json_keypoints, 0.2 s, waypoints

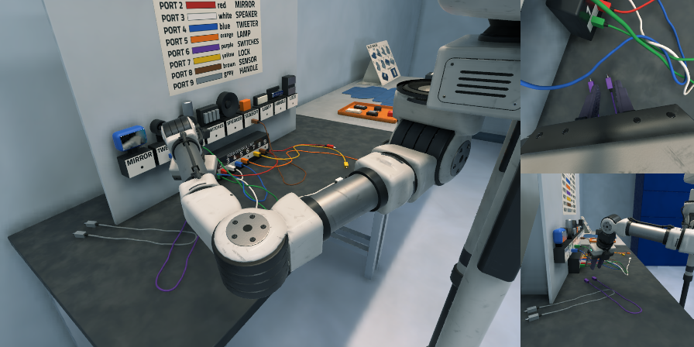R 744 99 75, 26 -39 -88, -83 -56 0, 27. Base. Camera 159 556 497, 56 -68 -47, -78 -62 -4
{"arm": {"points": [712.6, 145.6, 181.3, 763.4, 111.8, 75.3, 724.6, 85.6, 75.4]}, "base": [0.0, 0.0, 0.000]}

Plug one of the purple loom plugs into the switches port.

{"arm": {"points": [715.1, 141.7, 179.5, 765.9, 108.5, 73.4, 727.1, 82.4, 73.3]}, "base": [-0.1, 0.0, 0.000]}
